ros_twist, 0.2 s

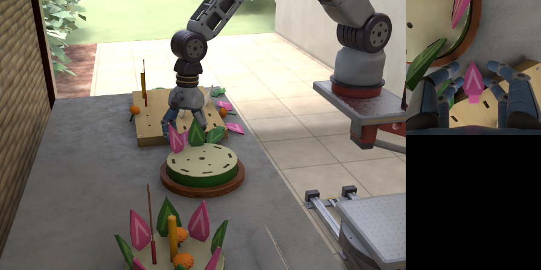R 901 214 857, 9 7 -99, 88 -47 4, 50, tips 18 -33 147, 18 33 147, -18 26 151, -18 -28 151. Base. Camera 1038 1297 1379, -15 -89 -43, -98 18 -2

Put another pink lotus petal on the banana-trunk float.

twist: {linear: {x: 0.002, y: 0.000, z: 0.056}, angular: {x: 0.00, y: 0.00, z: 0.00}}
gripper: {position: 0.050}
thumb: {thumb_x: 0.000, thumb_y: 0.000, thumb_z: 0.000}
index: {index_x: 0.000, index_y: 0.000, index_z: 0.000}
middle: {middle_x: 0.000, middle_y: 0.000, middle_z: 0.000}
ring: {ring_x: 0.000, ring_y: 0.000, ring_z: 0.000}
cmd_vel: {linear: {x: 0.000, y: 0.000}, angular: {z: 0.00}}
